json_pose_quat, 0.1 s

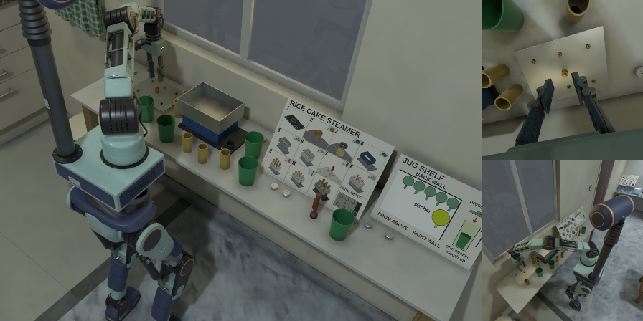R 582 354 105, -1 -2 -100, 6 100 -2, 40. Base. Camera -747 -869 1308, 63 36 -69, 55 -83 6
{"arm": {"position": [0.582, 0.354, 0.105], "rotation": [0.003, -0.029, -1.000, 0.008], "gripper": 0.040}, "base": [0.000, 0.000, 0.000]}

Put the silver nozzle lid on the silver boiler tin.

{"arm": {"position": [0.583, 0.356, 0.101], "rotation": [0.000, -0.029, -1.000, 0.004]}}
